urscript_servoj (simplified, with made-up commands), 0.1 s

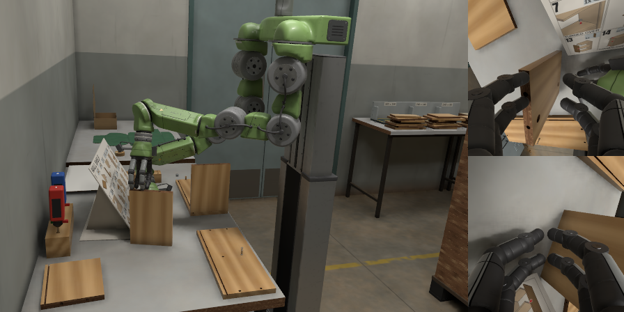R joints -5 -5 50 30 73 -101 -74, 462 2 47, -14 65 -74, -15 73 67, 3, tips 18 -10 147, 18 10 147, -18 9 147, -18 -9 147. L joints -30 -1 79 20 26 -126 144, 518 33 205, 10 30 -95, -29 -90 -32, 40, tips 19 28 146, 18 -28 146, -18 -31 148, -18 28 147. Torso joints 780. Base. Camera 584 1373 704, -27 -92 -28, -96 27 6
right: servoj([-0.0859, -0.0810, 0.8784, 0.5163, 1.2776, -1.7660, -1.2851])
right: rq_move(248)
right: set_thumb([0.018, -0.010, 0.147])
right: set_index([0.018, 0.010, 0.147])
right: set_middle([-0.018, 0.009, 0.147])
right: set_ring([-0.018, -0.009, 0.147])
left: servoj([-0.5270, -0.0167, 1.3808, 0.3427, 0.4574, -2.2032, 2.5103])
left: rq_move(174)
left: set_thumb([0.019, 0.028, 0.146])
left: set_index([0.018, -0.028, 0.146])
left: set_middle([-0.018, -0.031, 0.148])
left: set_ring([-0.018, 0.028, 0.147])
set_torso([0.780])
set_base([0.000, 0.000, 0.0000])

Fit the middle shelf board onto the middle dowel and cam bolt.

right: servoj([-0.0862, -0.0791, 0.8774, 0.5151, 1.2775, -1.7658, -1.2850])
right: set_thumb([0.018, -0.009, 0.147])
right: set_ring([-0.018, -0.009, 0.146])
left: servoj([-0.5230, -0.0247, 1.3756, 0.3475, 0.4586, -2.1903, 2.5020])
left: rq_move(175)
left: set_index([0.018, -0.028, 0.147])
left: set_middle([-0.018, -0.024, 0.146])
set_base([0.000, 0.000, 0.0002])
